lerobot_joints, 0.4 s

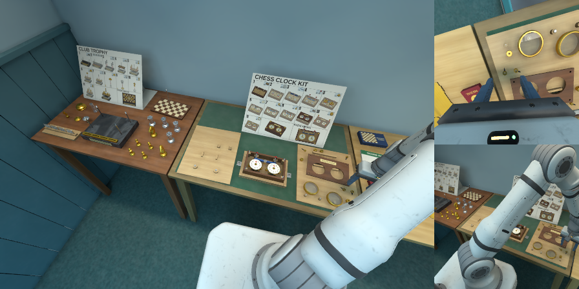R joints 40 39 111 1 30 -28, 441 -323 70, 0 1 -100, 23 97 1, 59. Torso joints 520. Base. Camera -3 165 764, 60 13 -79, 21 -98 0
{"j1.pos": 40.4, "j2.pos": 39.4, "j3.pos": 110.6, "j4.pos": 0.8, "j5.pos": 30.2, "j6.pos": -28.0, "grip.pos": 53, "t1.pos": 519.6, "forward.pos": 0.0, "left.pos": 0.0, "turn_left.pos": 0.0}

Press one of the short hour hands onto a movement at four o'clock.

{"j1.pos": 41.0, "j2.pos": 41.8, "j3.pos": 109.7, "j4.pos": 0.9, "j5.pos": 28.8, "j6.pos": -29.2, "grip.pos": 53, "t1.pos": 519.6, "forward.pos": 0.0, "left.pos": 0.0, "turn_left.pos": 0.0}
